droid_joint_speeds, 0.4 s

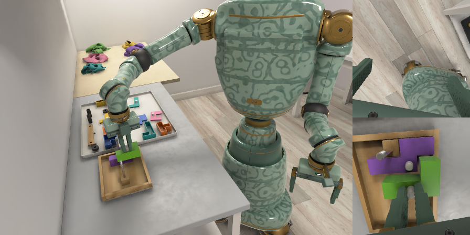R joints 71 44 -63 73 -146 110 114, 571 -348 851, 0 0 -100, -81 58 1, 11. L joints 12 -4 5 105 47 -137 45, 401 254 709, 0 0 -100, 0 -100 0, 110. Torso joints 292. Base. Camera 1103 162 1373, -75 -42 -51, -45 89 -7

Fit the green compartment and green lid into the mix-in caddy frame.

[-0.02, -0.03, -0.01, -0.05, -0.02, -0.02, 0.02, 1.00, 0.00, 0.00, 0.00, 0.00, 0.00, 0.00, 0.00, 0.00, 0.000, 0.000, 0.000, 0.000]
